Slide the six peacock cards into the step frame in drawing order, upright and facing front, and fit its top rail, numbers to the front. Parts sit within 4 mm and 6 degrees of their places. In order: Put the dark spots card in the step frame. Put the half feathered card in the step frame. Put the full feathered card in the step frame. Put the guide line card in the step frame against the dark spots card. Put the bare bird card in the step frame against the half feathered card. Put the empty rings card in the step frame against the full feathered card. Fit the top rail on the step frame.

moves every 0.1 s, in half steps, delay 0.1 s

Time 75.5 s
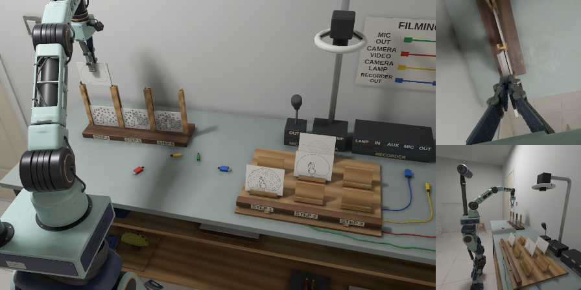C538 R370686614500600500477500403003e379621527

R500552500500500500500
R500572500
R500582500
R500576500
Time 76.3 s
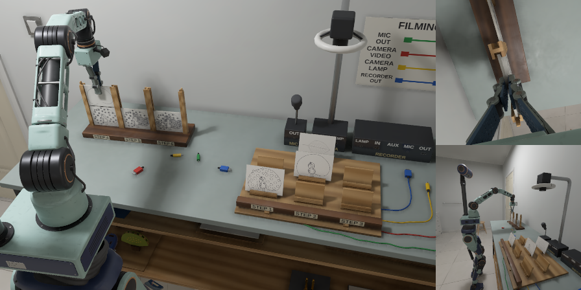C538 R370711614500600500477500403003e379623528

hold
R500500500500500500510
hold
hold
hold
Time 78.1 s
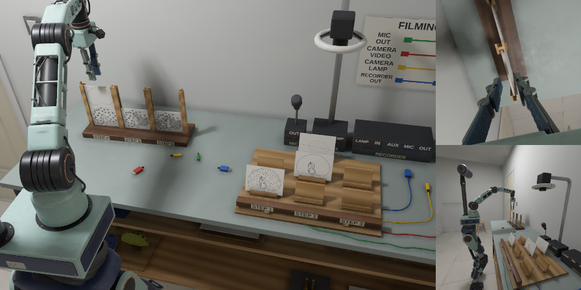C538 R370693614500600500477500403029e378621526

B499493500
B499488500
B498483500
B498478500
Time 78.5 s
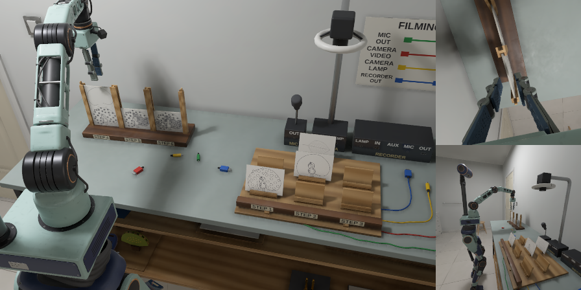C538 R372693613500600500477500403029e381621525

B497474500
R502500500 B497471500
B497468500
B497466500
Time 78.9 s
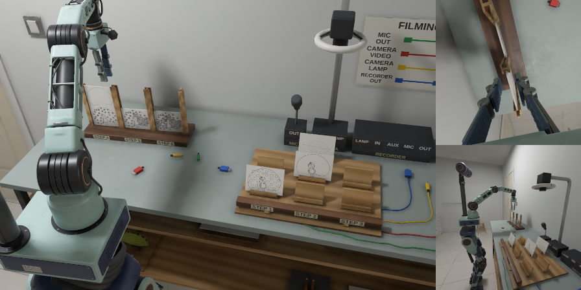C538 R383693610500600500477500403029e391621522

B496464500
B496463500
B496464500
B497465500
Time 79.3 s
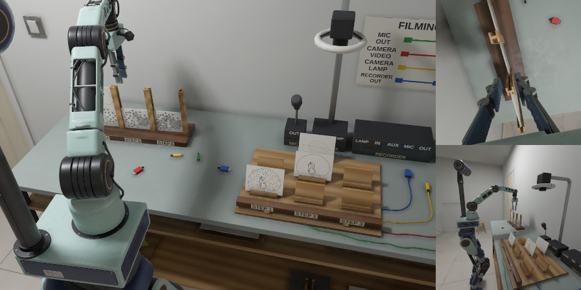C538 R398693605500600500477500403029e407621518

B497466500
B497467500
B497470500
B497474500
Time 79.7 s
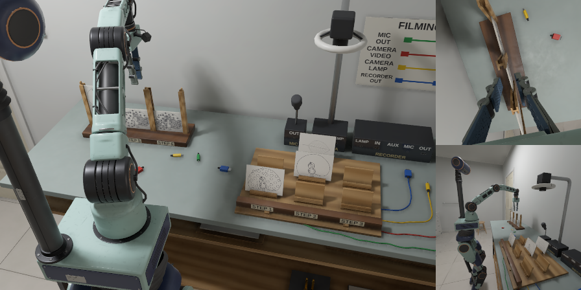C538 R413693601500600500477500403029e421621513

B497478500
B498482500
B499486500
B499491500
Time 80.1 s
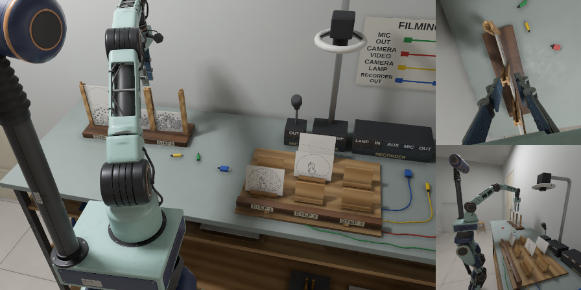C538 R423693598500600500477500403029e431621510

hold
hold
hold
hold
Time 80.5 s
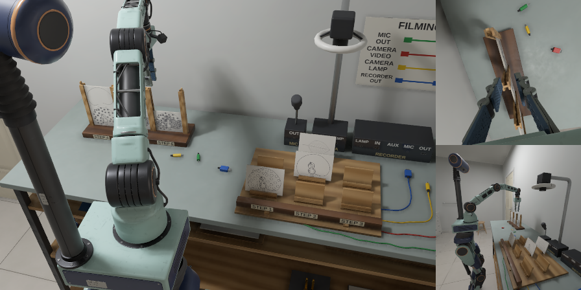C538 R425693597500600500477500403029e433621509

hold
R533498483498500500508
R565496466496502500510
R590496454496502500500
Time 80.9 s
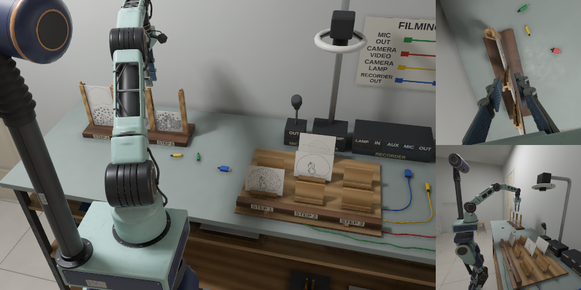C538 R427693596500600499477499403031e434619509

R596500450496500498500
R598504447494500497500
R600506449494502497500
R600510449494502497500
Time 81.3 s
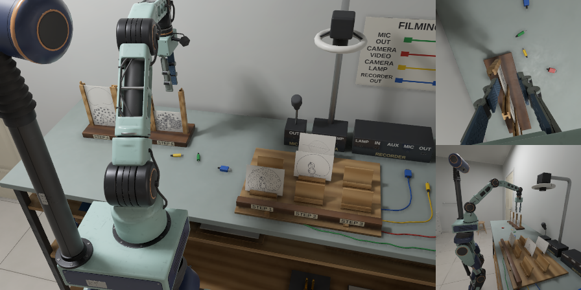C538 R447693586501600496476497403039e442611501

R600512449494500497500
R598516449494500499500
R598520449492502499500
R598524451492502499500
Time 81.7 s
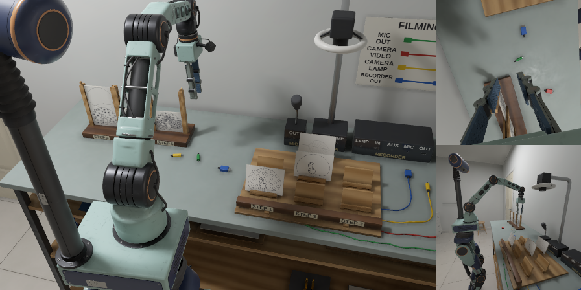C538 R466695576503600493476494403039e450607495

R596526454492500501500
R596530454492500501500
R596532454492500501500e548514498
R596532454492500501500
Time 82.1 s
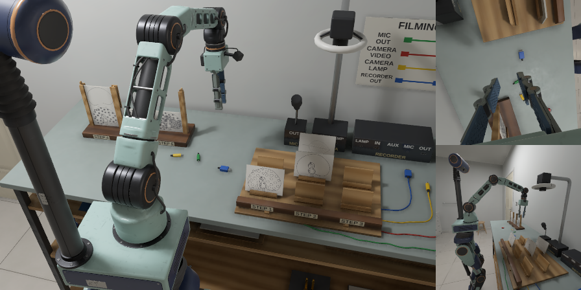C538 R490701564502599487475488404039e458608494

R596530454494502503500
R596532454494502501500
R596532454494500501500
R596532454492500501500
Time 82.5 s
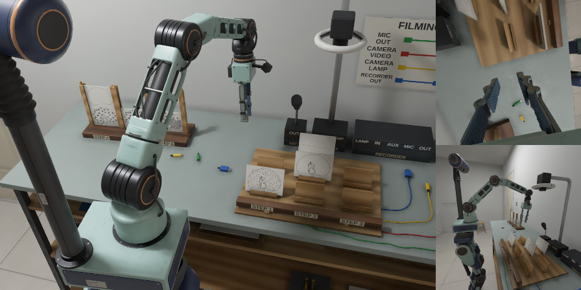C538 R512708554500598482474483405039e469612494

R598532453492502503500
R595534456494502503500
R594532454494502503500
R596530452
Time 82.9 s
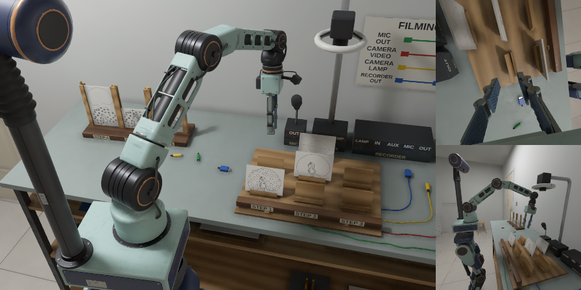C538 R533715544498597477474477406039e480621495

R596530452496502502500
R590524454498502504500
R585518457
R569512462500502502500
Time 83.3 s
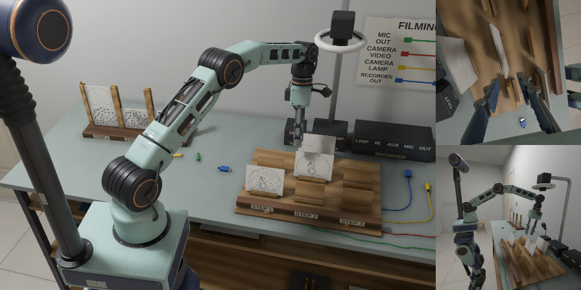C538 R553722533494596474474474407039e494634494

R550508472500502502500
R527504486
hold
hold
